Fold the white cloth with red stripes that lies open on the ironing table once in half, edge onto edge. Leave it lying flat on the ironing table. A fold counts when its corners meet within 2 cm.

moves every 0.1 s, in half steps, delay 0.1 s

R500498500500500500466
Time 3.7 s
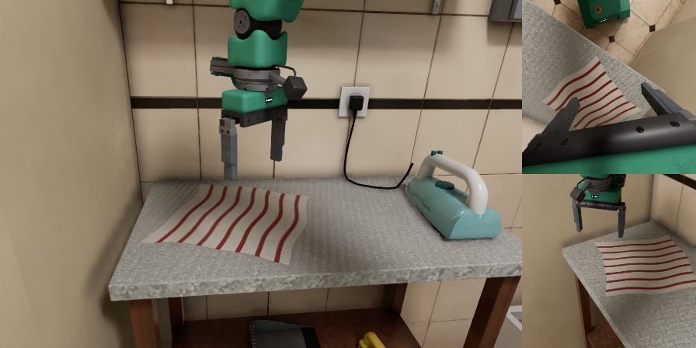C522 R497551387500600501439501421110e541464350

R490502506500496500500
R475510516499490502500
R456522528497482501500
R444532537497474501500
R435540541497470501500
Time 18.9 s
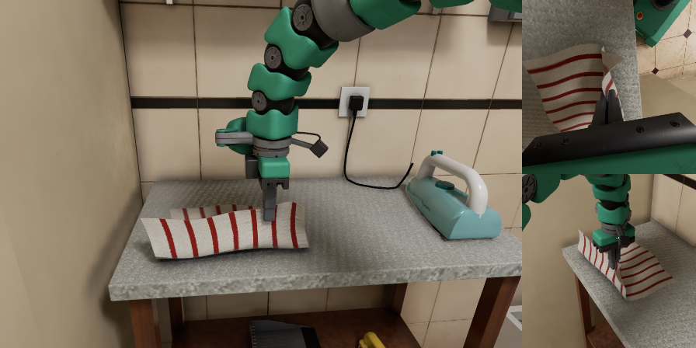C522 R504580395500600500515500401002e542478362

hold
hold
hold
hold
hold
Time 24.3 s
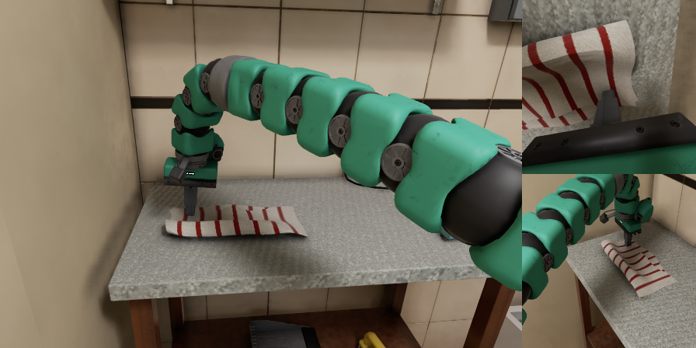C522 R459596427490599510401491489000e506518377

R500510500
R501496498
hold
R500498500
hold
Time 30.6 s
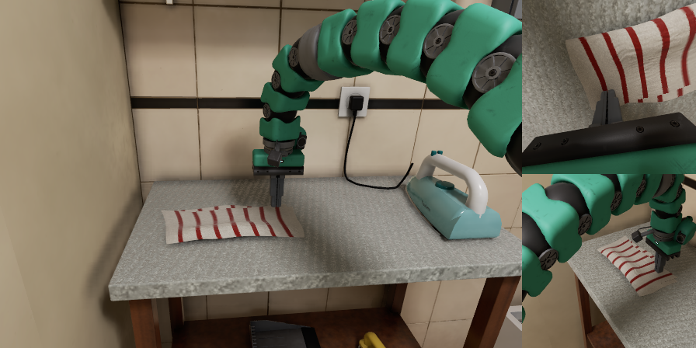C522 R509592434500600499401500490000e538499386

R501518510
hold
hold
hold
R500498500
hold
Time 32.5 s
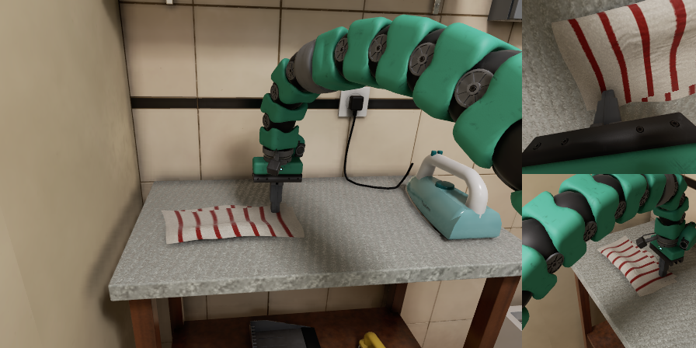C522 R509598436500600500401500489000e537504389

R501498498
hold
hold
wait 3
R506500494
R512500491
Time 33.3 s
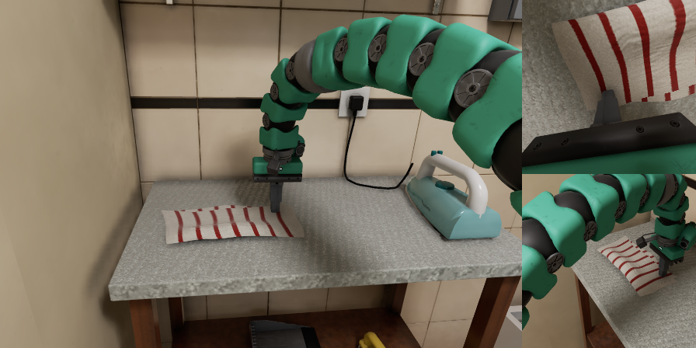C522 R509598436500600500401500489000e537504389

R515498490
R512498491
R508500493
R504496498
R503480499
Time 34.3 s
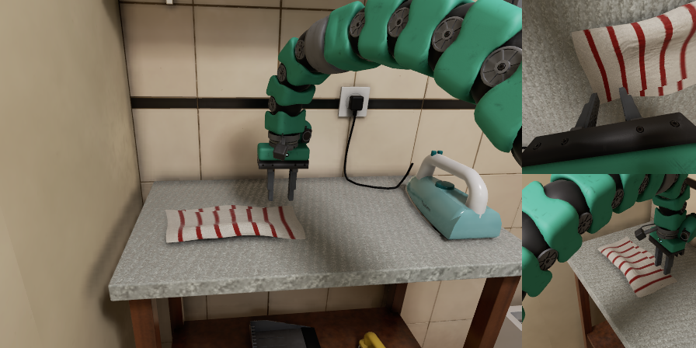C522 R511587433500600500401500490046e541496386

R501476494498500499540
R502492497498500499535
hold
hold
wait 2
R497472494
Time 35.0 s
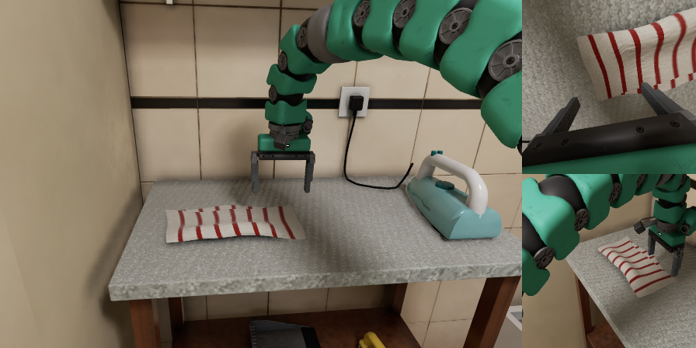C522 R511583432500600500401500490110e541493384

R491446483
R479428465
R468428447
R459432430
R454444423
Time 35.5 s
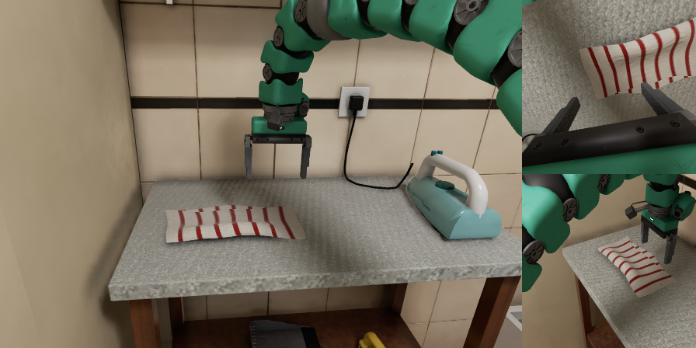C522 R507570425500600500401500490110e540484378

R447454419
R447458416
R448464415
R446470414
R444472413
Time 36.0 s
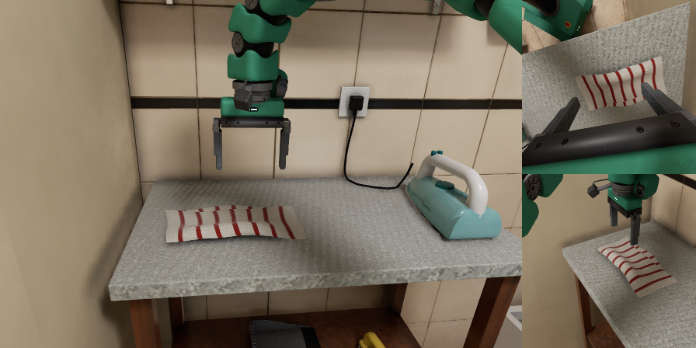C522 R493558404500600500401500490110e534474362

R446472414
R453476422500500500500
R460482438
R475488460
R489494480
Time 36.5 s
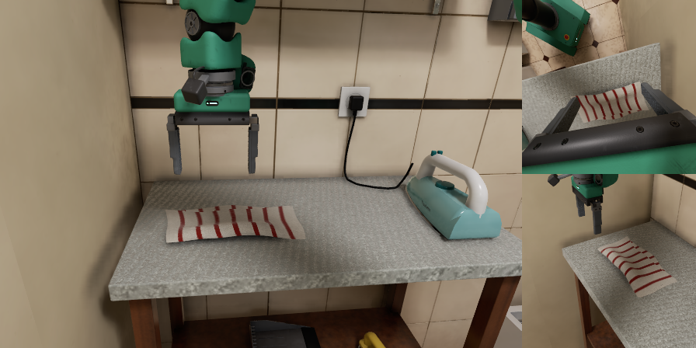C522 R479552383500600501401500490110e526469348

hold
hold
R500496500
hold
hold
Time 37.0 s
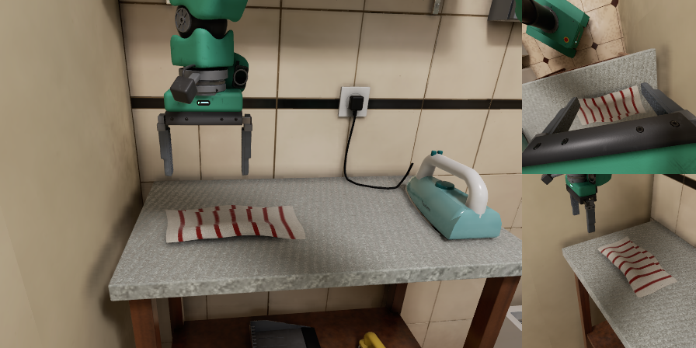C522 R478551381500600500401500490110e526469347

hold
hold
hold
hold
hold
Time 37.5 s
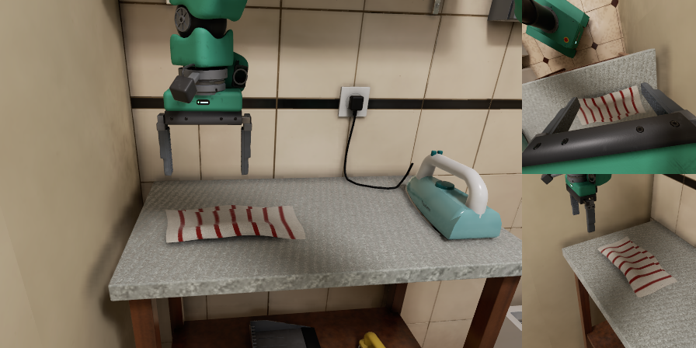C522 R477551381500600500401500490110e525469347

hold
hold
hold
hold
hold
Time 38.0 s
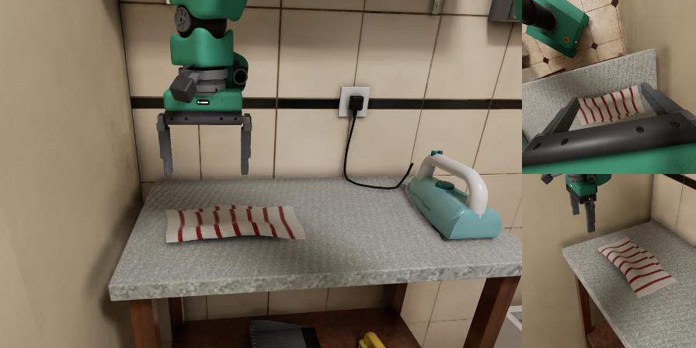C522 R477551381500600500401500490110e525469347

done
